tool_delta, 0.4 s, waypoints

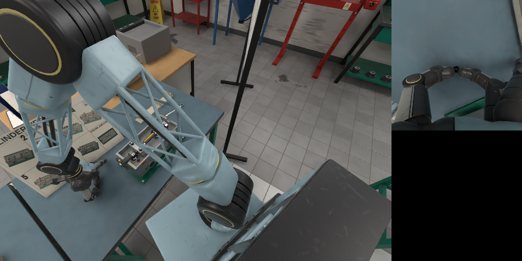R -459 770 260, 0 100 0, -24 0 97, 7, tips 0 -17 159, 30 124 157, 0 13 161, -30 125 157. Base. Camera 780, 0 79 61, 100 0 0

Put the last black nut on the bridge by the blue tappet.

R500500497500500500493t500502497i500492506m500494497r500492507
